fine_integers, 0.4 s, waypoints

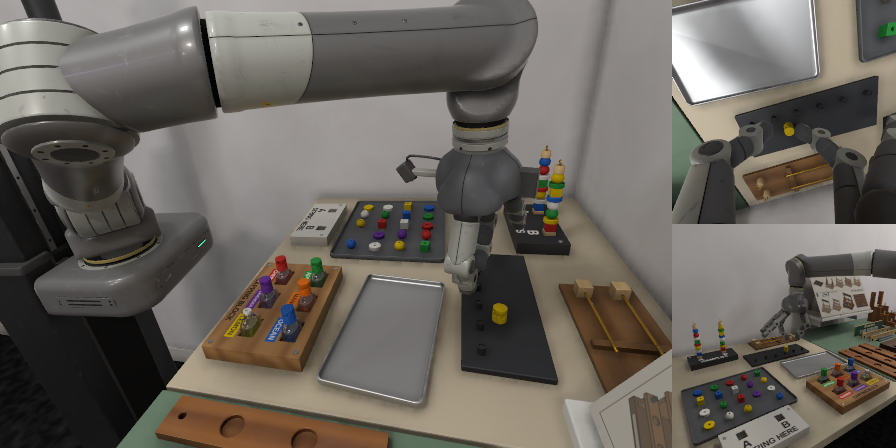R 690 -75 101, 2 7 -100, 43 90 7, 27, tips 0 -26 176, 30 125 157, 0 24 178, -30 125 157. Base. Camera 606 -521 391, -20 88 -43, 98 17 -11
69044,-7512,10088,6982,30515,1120,2730,0,-2650,17556,3034,12491,15681,0,2410,17755,-3034,12471,15676,0,0,0

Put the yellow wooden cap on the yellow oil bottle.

72914,-7682,8326,1364,31323,1116,2711,0,-2664,17550,3034,12531,15640,0,2421,17749,-3034,12477,15669,-7,0,0
